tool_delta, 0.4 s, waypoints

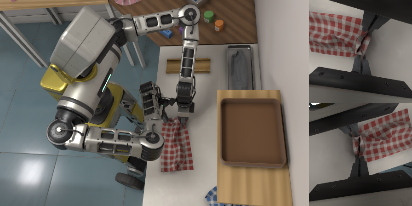R -156 1183 529, 22 94 -26, -10 -24 -97, 3. L -74 1186 521, -12 96 -23, 10 25 96, 2. Base. Camera 1222, -15 88 46, 98 17 0

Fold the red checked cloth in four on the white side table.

R498485508503500501501 L499514505497501500498
